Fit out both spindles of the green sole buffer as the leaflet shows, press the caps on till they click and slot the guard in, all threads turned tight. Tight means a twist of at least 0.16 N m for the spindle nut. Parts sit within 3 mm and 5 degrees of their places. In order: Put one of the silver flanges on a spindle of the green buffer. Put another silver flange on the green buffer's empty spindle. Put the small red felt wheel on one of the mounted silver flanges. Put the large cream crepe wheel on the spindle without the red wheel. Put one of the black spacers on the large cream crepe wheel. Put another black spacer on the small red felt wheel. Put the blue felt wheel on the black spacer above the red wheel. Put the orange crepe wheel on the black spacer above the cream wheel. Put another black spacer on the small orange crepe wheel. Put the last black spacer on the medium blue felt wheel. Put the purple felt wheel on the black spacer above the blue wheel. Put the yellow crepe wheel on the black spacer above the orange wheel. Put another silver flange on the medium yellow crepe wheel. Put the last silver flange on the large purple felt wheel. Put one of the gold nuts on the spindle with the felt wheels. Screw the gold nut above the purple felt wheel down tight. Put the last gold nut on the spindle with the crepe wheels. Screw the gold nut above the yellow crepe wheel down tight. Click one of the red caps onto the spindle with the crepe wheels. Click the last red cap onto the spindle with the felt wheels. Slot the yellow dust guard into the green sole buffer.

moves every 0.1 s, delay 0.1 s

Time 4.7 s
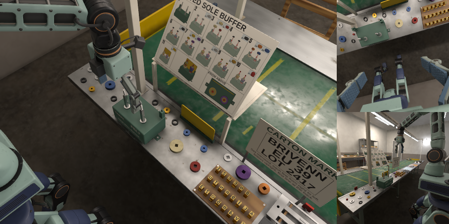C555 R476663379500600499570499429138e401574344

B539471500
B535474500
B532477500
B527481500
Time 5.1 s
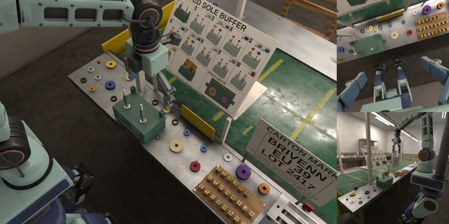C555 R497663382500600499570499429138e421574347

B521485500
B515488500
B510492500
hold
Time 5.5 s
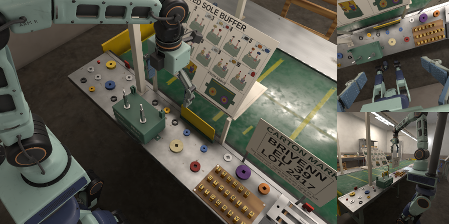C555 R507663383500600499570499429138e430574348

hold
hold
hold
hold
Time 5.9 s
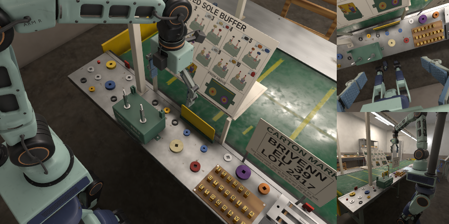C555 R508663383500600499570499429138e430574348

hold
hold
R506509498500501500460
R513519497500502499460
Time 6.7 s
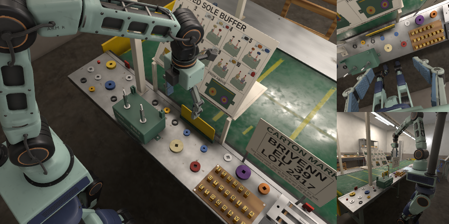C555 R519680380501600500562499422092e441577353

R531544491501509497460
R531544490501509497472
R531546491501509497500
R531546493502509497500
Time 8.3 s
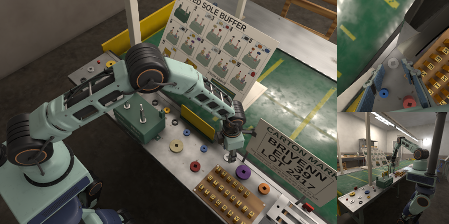C555 R566755378512599503518500402049e494625368

R502508501
hold
hold
hold
R499503500
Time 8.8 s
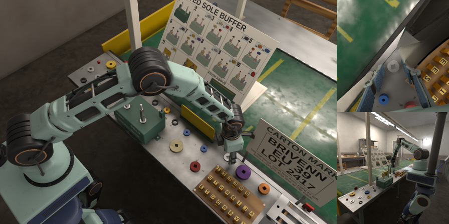C555 R566758378514599502518500402049e494626368

R499506500
R500506500
R501503500
hold
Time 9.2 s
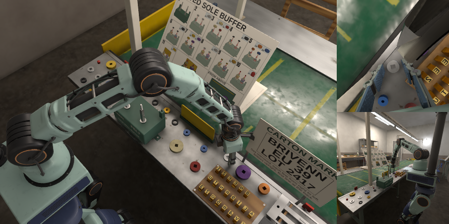C555 R566760378514599502518500402049e495628368

hold
R500501500500500501475
hold
R500500500
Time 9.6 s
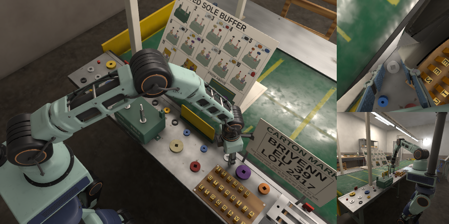C555 R566760378513599503518500402038e495628368

hold
hold
hold
R499499500
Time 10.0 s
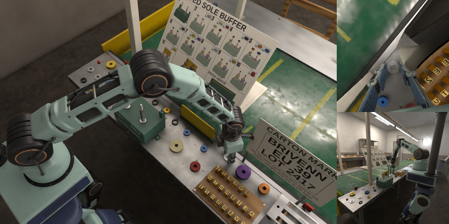C555 R566760378513599503518500402034e495628368

R497491499
R494481499500498500500
R484472497500495500500
R471468495500493500500
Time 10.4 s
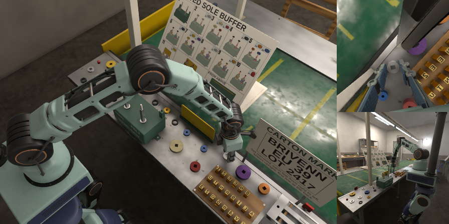C555 R563753377514599503522500402034e492620367

R463467496500492500500
R459468498500491501500
R458470504500491501500
R457471510500491501500
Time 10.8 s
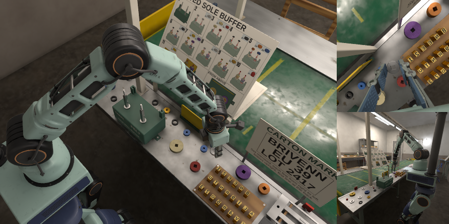C555 R546739377514599505534500406034e479602363

R457472516499490501500
R458473518499490502500
R458474520500491502500
R458475521500491501500
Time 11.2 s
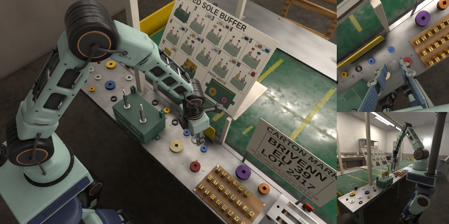C555 R527726384513599507547500412034e464590362

R458475523500491501500
R459476523500491501500
R458477523500490501500
R458479523500490501500
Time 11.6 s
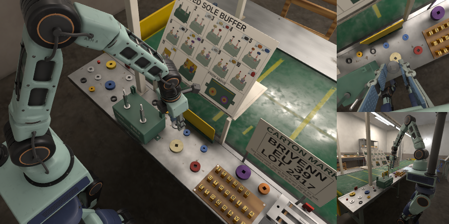C555 R509716394512599509559500419034e448581361

R457481523500491501500
R456483523500491501500
R457486522500491501500
R461490520500492501500
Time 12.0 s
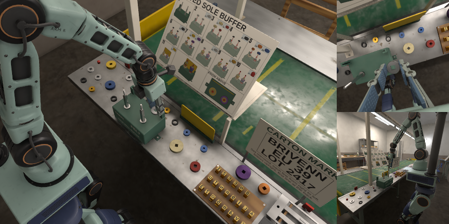C555 R490708404511599510570500428034e435576357

R470494515500495501500
R481498510500497501500
R491500505
hold
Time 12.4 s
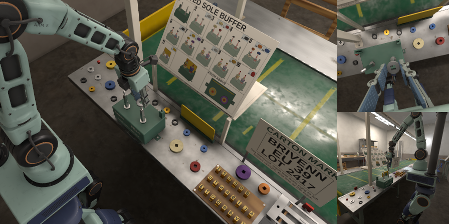C555 R480707408510599510574500432034e431575356

hold
hold
R500507501
R501514502
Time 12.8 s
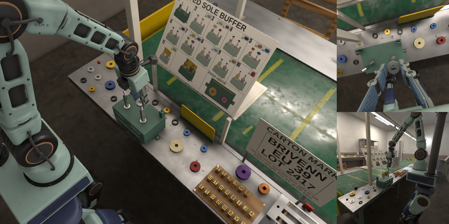C555 R480708408509599510574500432034e431575357

R501518502
R500518500
R500519499
R500519499
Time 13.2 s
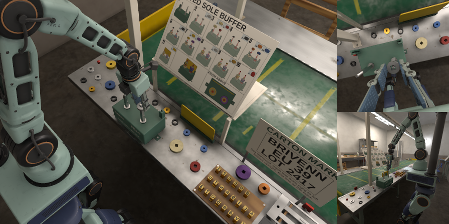C555 R481716409509599510574500432034e437578362

R500521500
R500524500
R501528500
R501529499
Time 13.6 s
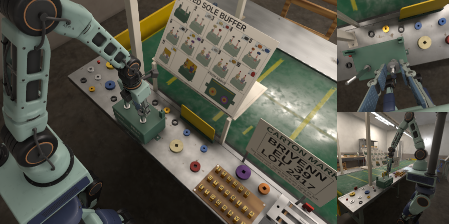C555 R480727409509599510574501432034e444581369

R501526499
R501521499
R500515499500500499500
R501509499
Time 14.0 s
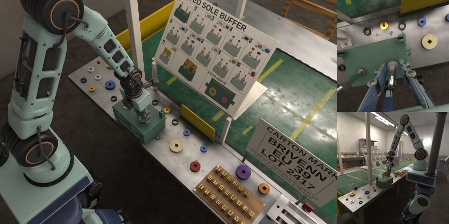C555 R480736409509599510574500432034e449586376

R501505499
hold
hold
R500500500500500500500
hold
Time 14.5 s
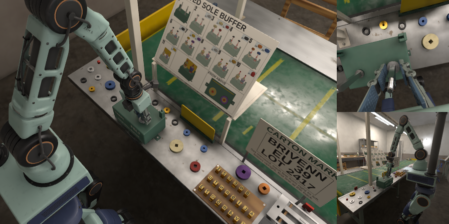C555 R480737409509599510574500433034e450587376

hold
hold
R500500500500500500515
hold
hold
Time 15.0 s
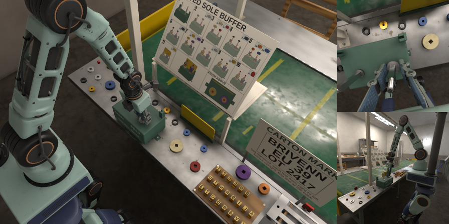C555 R480737409509599510574500433037e450587376

hold
R500497500
R500488499
R500476499
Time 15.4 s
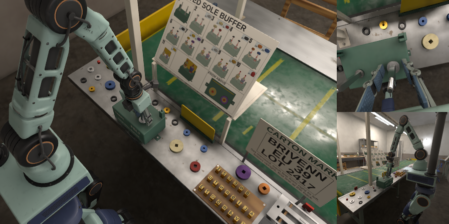C555 R480736409509599510574500433049e449586375

R500463499499500501500
R500456500
R500453501499500501500
R496456505
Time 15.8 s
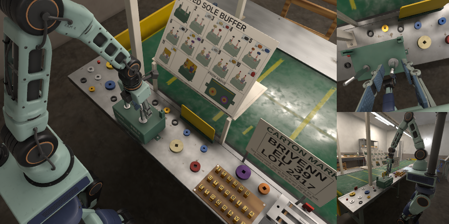C555 R480719408509599510574500432049e437578363

R489462514499500501500
R481469523499500502500
R474478532499501502500
R469488538
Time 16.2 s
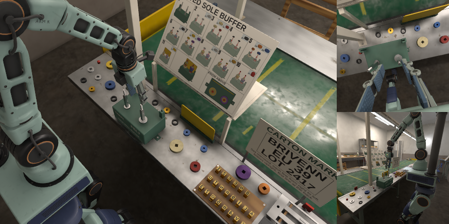C555 R475704415507599508573500432049e429575358

R467501540498500501500
R467511539
R469517538499500502500
R470521537
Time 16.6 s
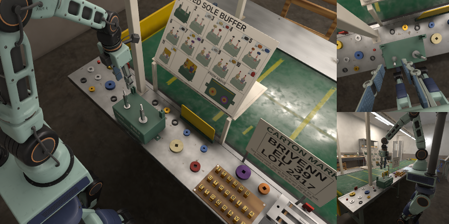C555 R461705432507600506573499432049e430578369

R471524536500500501500
R471525536500500501500
R471525535500501501500
R471526535500501501500
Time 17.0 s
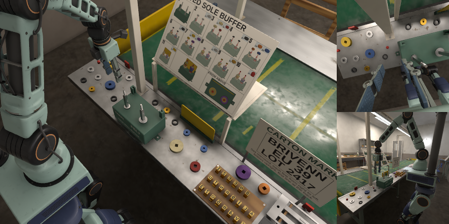C555 R448715448505600504573499431049e431585386

R471526536500500502500
R472526536
R472526535500500501500
R471526535500500501500
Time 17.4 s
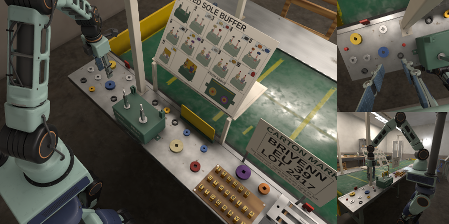C555 R435727464503600503572500431049e428597402

R472525535500500501500
R473525535500500501500
R472526536500501501500
R472526536500501501500
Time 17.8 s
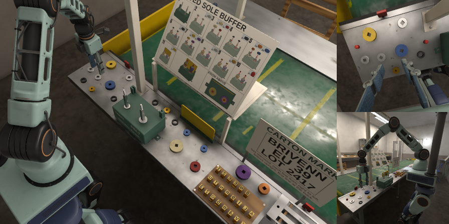C555 R423738479502600501572499431049e423611415

R473526535
R476525531501500501500
R480521525501500502500
R485517519
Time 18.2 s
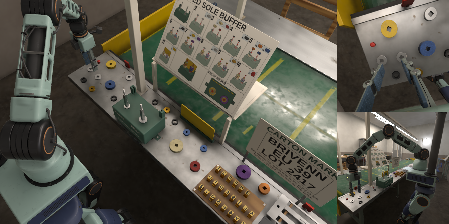C555 R411750493501600500571499430049e417628425

R492514512
R497510506
R499504502500500500500
R500501500
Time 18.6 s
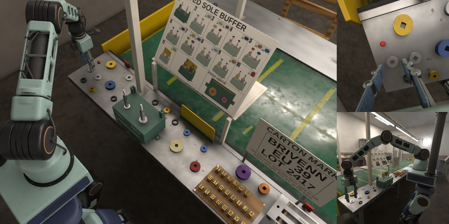C555 R408755498500600500571500430049e416633427

hold
hold
R502504501
R503509502
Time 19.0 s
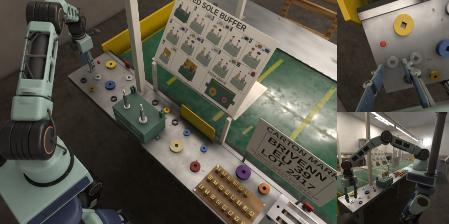C555 R408755498500600500571500430049e416634427

R503511502
R501509502
R500506500
R500504500
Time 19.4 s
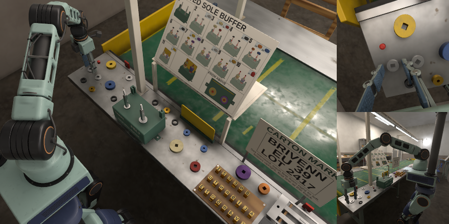C555 R409759499500600500571500430049e416637428

hold
hold
R500500500501500500475
hold
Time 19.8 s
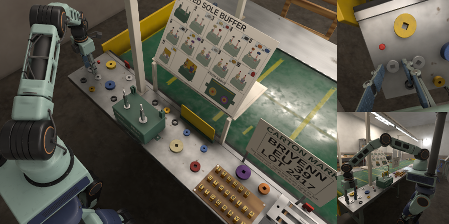C555 R409760499500600500571500430049e416637428

R500500500500500500500
hold
hold
hold
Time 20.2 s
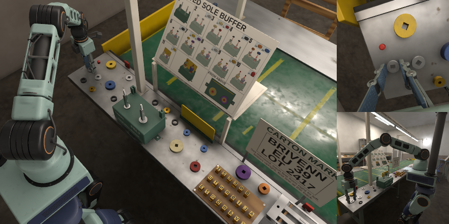C555 R409760499500600500571500430035e416637428

R500499500
R500491499
R502481498
R508471490500499500500
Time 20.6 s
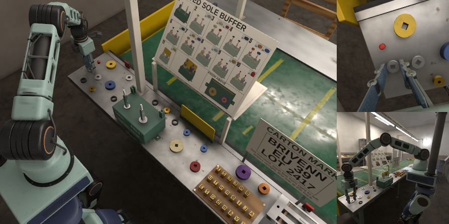C555 R409757498500600500571500430034e416634427

R514465481500498500500
R520466472
R524469467499498500500
R526472465
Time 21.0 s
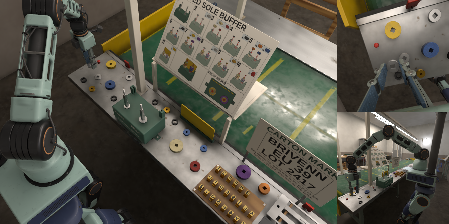C555 R416743489500600502573501431034e422616419

R527473463498498500500
R527475463498498500500
R527476464499498500500
R527476463499498500500
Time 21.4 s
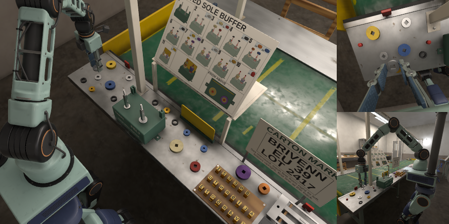C555 R427732473500600501575501434034e428601406

R528475462499498500500
R527476463499498500500
R527477464499498500500
R528477463499498500500
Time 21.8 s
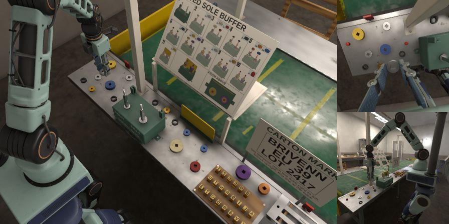C555 R439721457500600501577501436034e432589391

R528477462499498500500
R528479462499498500500
R528482463499498500500
R528486464
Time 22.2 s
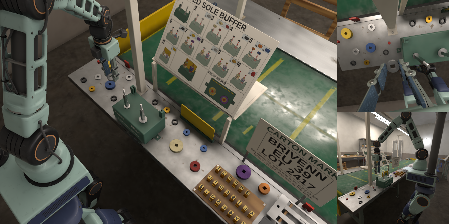C555 R452711440500600501579501439034e434581376

R526489466499499499500
R519494474499499499500
R513498483499499500500
R507500492
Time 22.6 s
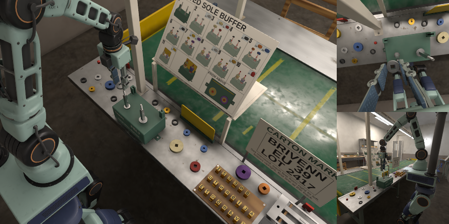C555 R461707427500600501580500440034e434578368

R502500498
hold
hold
R501507501
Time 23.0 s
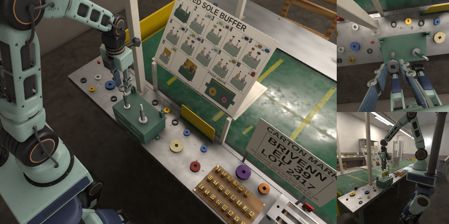C555 R463707426500600500580500440034e434578368

R502514501
R501518501
R500518501
R500518500
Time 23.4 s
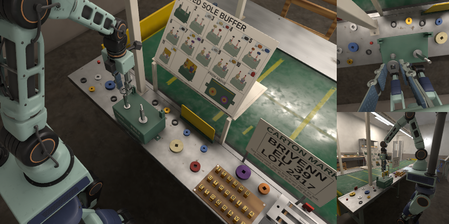C555 R463714426500600500580500440034e437581372

R500519500
R500522499
R500525499
R501527500
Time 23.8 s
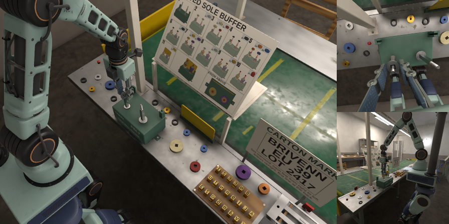C555 R463723426500600500580500440034e441584378

R501528500
R501525499
R501521499
R501515499
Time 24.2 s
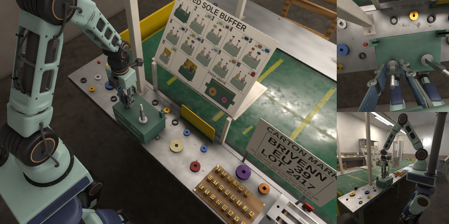C555 R463734426500600500580500440034e445589385

R501509499
hold
hold
R500500500500500500500
